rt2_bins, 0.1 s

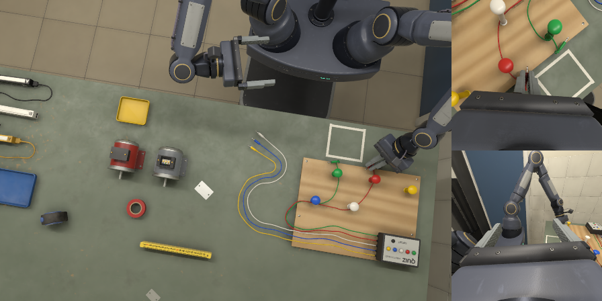R 290 -158 1152, -30 95 -7, 95 30 5, 110. L 454 254 869, 37 -32 -87, -65 -76 0, 6. Base. Camera 674 -182 2056, -14 -4 -99, -21 98 -1

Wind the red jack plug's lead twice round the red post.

0 128 128 128 128 128 128 0 141 122 128 127 127 128 254 128 128 128
